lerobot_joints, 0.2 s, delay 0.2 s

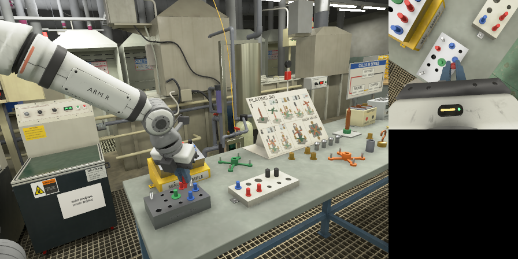R joints 9 -2 126 19 35 138, 496 -51 120, 40 15 -90, 34 -94 0, 11. Torso joints 385. Base. Camera 139 -493 415, 66 71 -26, 71 -70 -9
{"j1.pos": 8.7, "j2.pos": -2.0, "j3.pos": 126.2, "j4.pos": 18.8, "j5.pos": 34.7, "j6.pos": 137.6, "grip.pos": 10, "t1.pos": 384.8, "forward.pos": 0.0, "left.pos": 0.0, "turn_left.pos": 0.0}

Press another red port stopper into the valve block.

{"j1.pos": 7.5, "j2.pos": -3.6, "j3.pos": 130.2, "j4.pos": 19.5, "j5.pos": 32.4, "j6.pos": 137.1, "grip.pos": 0, "t1.pos": 384.8, "forward.pos": -0.1, "left.pos": 0.0, "turn_left.pos": 0.0}
